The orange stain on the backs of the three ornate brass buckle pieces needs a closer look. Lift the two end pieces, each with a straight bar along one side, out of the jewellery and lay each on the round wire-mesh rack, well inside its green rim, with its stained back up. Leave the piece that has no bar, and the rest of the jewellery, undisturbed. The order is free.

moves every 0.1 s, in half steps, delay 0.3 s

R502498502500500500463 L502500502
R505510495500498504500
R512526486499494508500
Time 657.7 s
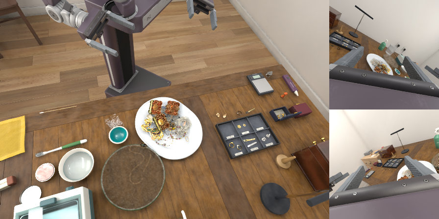C560 R474611381590507458458528414110e414543410 L550617423499507400408462498110e557549487

R523550475500488516500
R532570466501484522500
R537582459499484526500
R537586457499482528500
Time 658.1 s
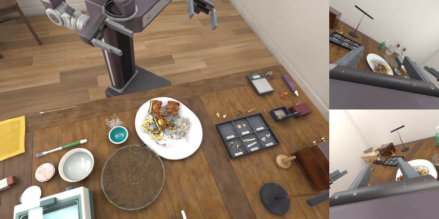C560 R475615378591511461459526412073e414544407 L550617423499507400408462498110e558549487

R537586459500482530500
R538588461500482530500 L500498502
R540588461500482530500
R540586461500484530500
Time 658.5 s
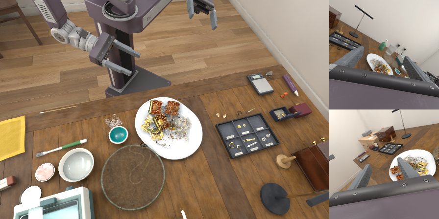C560 R483633369592528474468519407073e421550392 L550617423499507400408462498110e558549487

R540586461499484528500
R540586463499484528500
R537574471499486526500
R530556480498488520500
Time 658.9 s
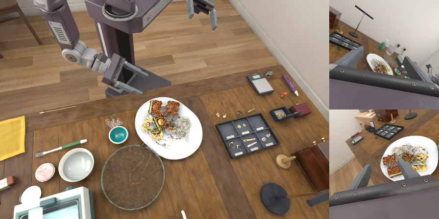C560 R492652361587547487478514403073e433556378 L550617423499507400408462498110e557549487

R517534490497494512500
R506514497499498506500
hold
hold
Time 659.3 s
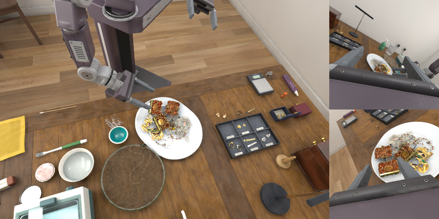C560 R498666355581559495486511402073e446563370 L550617423499507400408462498110e557549487

hold
hold
hold
R500496504
hold
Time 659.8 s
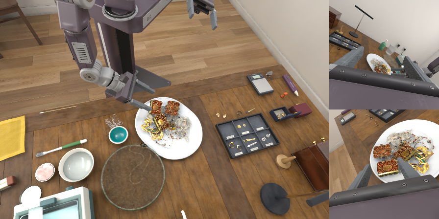C560 R499668354579561496487510401073e448563369 L550617423499507400408462498110e557549487

hold
R498500502
R500514502
R500528502
R502534502
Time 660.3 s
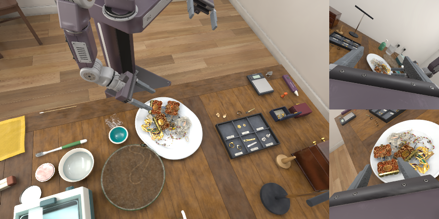C560 R499667355579561496487510401073e448563369 L550617423499507400408462498110e557549487

R502534500
R502528502
R502522502
R502512504
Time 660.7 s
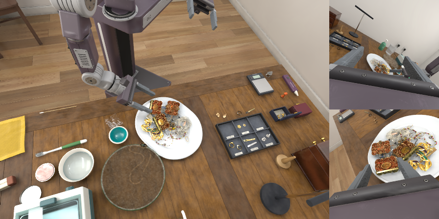C560 R500673355579561496487510401073e448568367 L550617423499507400408462498110e557549487

R502504502
R500500502
hold
R498498502498500500480
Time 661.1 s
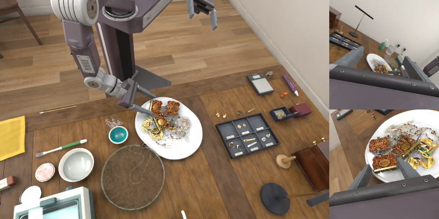C560 R500678355579561496487510401073e448573366 L550617423499507400408462498110e557549487

R500498502
hold
hold
hold
hold
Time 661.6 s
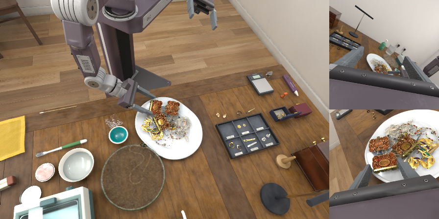C560 R500678355579561495487510401067e448573366 L550617423499507400408462498110e557549487

R498482496
R495464489500504500500
R488454467500514502500
R481452446498526504500
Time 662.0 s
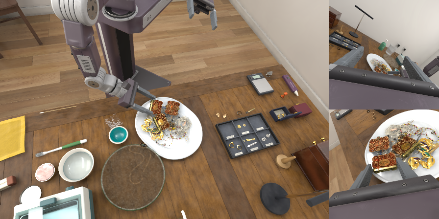C560 R500678355579561496487510401067e448573366 L550617423499507400408462498110e557549487

R475458426498532504500
R470468417498534504500
R467478409497536504500
R467484407497538504500
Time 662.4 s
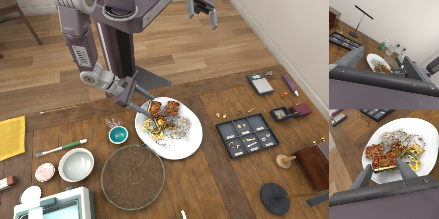C560 R498670348577563487477509403067e448564369 L550617423499507400408462498110e557549487

R467488409497536506500
R467492409497536506500
R467498407497538506500
R467502407497538504500
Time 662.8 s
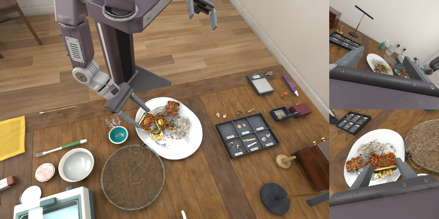C560 R491665329569565468452507412067e448560371 L550617423499507400408462498110e557549487

R467508407495536507500
R467512411495536507500
R472518431497532504500
R480520452498524504500
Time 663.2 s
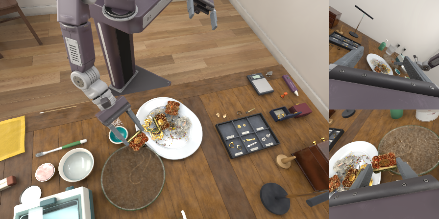C560 R483664309555567450431504428067e451561370 L550617423499507400408462498110e557549487

R489512475498514504500
hold
hold
hold
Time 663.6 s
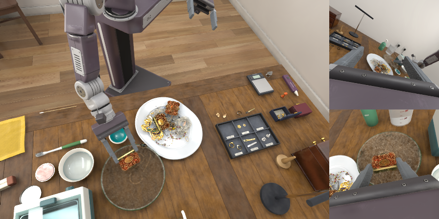C560 R478668293541567438417500445067e454567367 L550617423499507400408462498110e557549487

R502512500
R502526500
R502526500
R500518502
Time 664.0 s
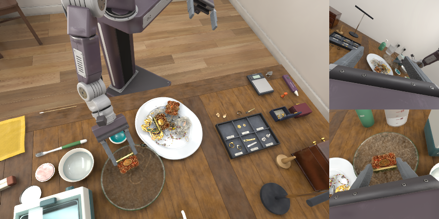C560 R477668292539568437415499447067e454567367 L550617423499507400408462498110e558549487

R500510504
R498502502500500500510
hold
hold
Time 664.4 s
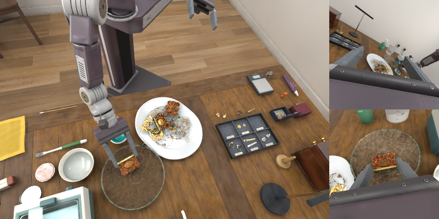C560 R478674291539568437415499447067e455572365 L550617423499507400408462498110e557549487

R500500502
hold
hold
hold
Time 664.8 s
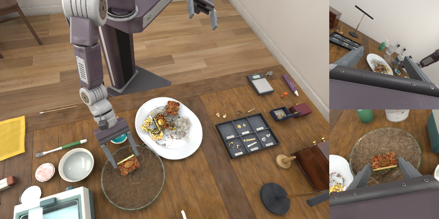C560 R477674291539568437415499447077e454573365 L550617423499507400408462498110e558549487

R501480512
R503462526500500498500
R514454549499500494500
R526458569499502492489
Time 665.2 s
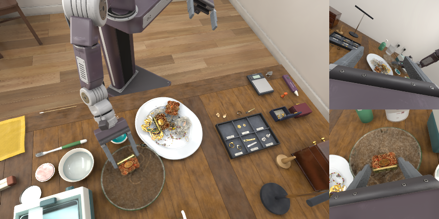C560 R478674292539568438415499447077e455573365 L550617423499507400408462498110e558549487

R536466582499502492500
R541476586499500492500
R545486587499500492500
R547492589499500492500
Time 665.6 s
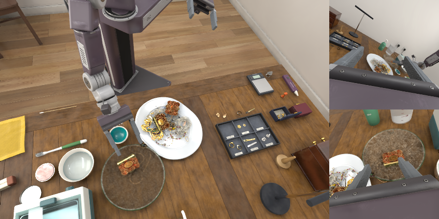C560 R482666303541566437415502448066e456562368 L550617423499507400408462498110e558549487

R549496589499500492500
R549500587499500492500
R550508585499500492500
R550512579499500492500
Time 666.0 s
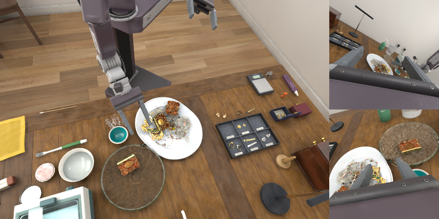C560 R491663321543563436414506449066e461557371 L550617423499507400408462498110e557549487

R543516557499500494500
R532520534500500496500
R518514518500500496500
hold
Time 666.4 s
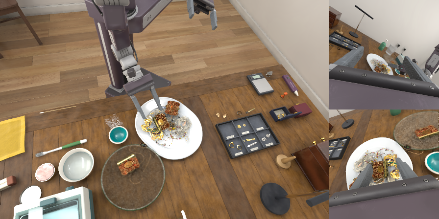C560 R502665338546560435414510449066e471561369 L550617423499507400408462498110e557549487

hold
hold
R500510482500500500460
R502524464500500500460
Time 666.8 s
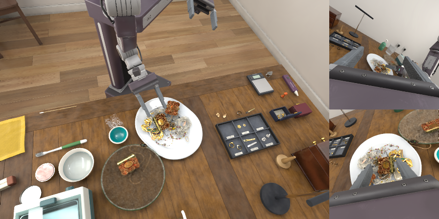C560 R505668341547559435415512449066e477566368 L550617423499507400408462498110e557549487

R501532460500500500462
R502534466
R502528480
R501520492500500500500
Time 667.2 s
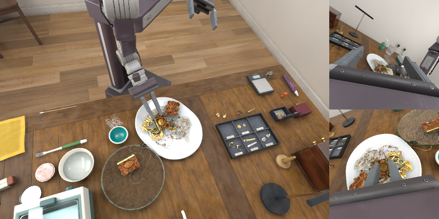C560 R505671336547559435415512449016e476568367 L550617423499507400408462498110e557549487

R502510498
R500504500
hold
hold
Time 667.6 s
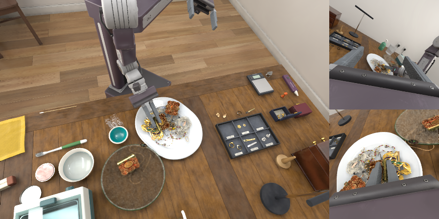C560 R506677331547559435415512449016e475574366 L550617423499507400408462498110e557549487

R500498504500500500484
hold
hold
hold
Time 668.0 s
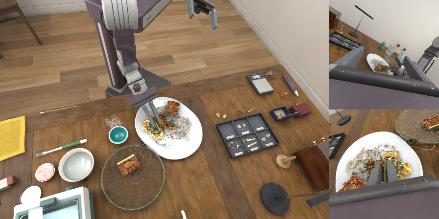C560 R506678331547559435415512449016e476575365 L550617423499507400408462498110e557549487

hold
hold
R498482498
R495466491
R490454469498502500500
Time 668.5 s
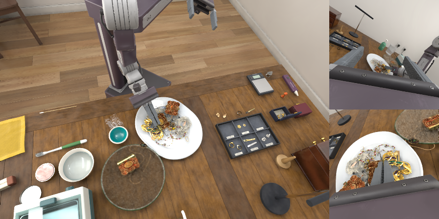C560 R506678331547559435415512449003e476575365 L550617423499507400408462498110e557549487

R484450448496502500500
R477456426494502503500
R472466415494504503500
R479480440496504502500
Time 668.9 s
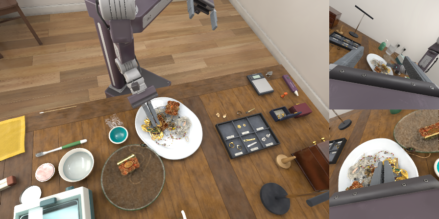C560 R505671326547559434414512450000e474569367 L550617423499507400408462498110e557549487

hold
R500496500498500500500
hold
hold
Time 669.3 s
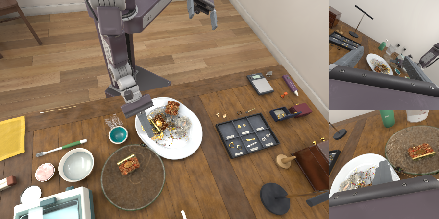C560 R500665312544558432413509451000e469563368 L550617423499507400408462498110e557549487

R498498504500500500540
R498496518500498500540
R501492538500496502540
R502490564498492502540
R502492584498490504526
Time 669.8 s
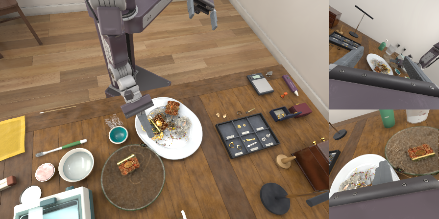C560 R500665312545558431413508451000e469563368 L550617423499507400408462498110e557549487

R503496592500488504500
R507502588500488504500
R510510565500490502500
R513518541500492502500
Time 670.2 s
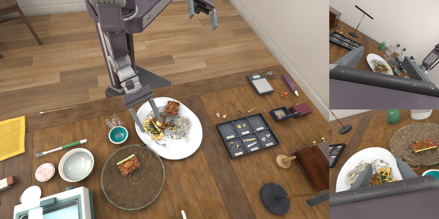C560 R500664325547558433416506447066e469561369 L550617423499507400408462498110e557549487

R508514519
hold
R500498502
hold
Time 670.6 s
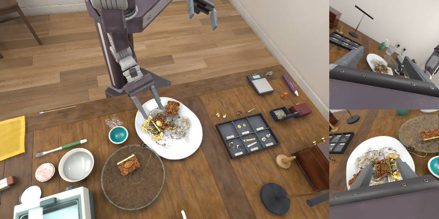C560 R502666338550560437420504441066e470563368 L550617423499507400408462498110e557549487

R500500500500500498460
R502510482500498500460
R506522463498498500460
R507532459500498500460
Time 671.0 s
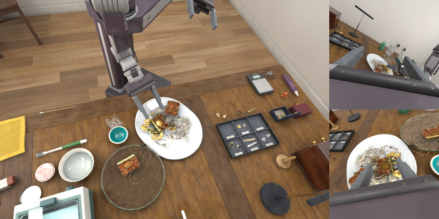C560 R503667339550560437420505440066e470564368 L550617423499507400408462498110e557549487

R508536465500498500489
R503530477
R501520490
R500510498
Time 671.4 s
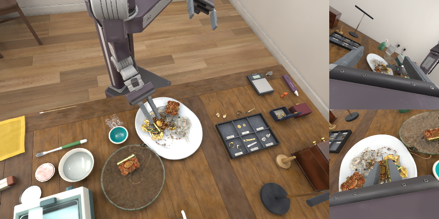C560 R504673331551559438421505439016e470568366 L550617423499507400408462498110e557549487

R500504502
R500500502
hold
hold
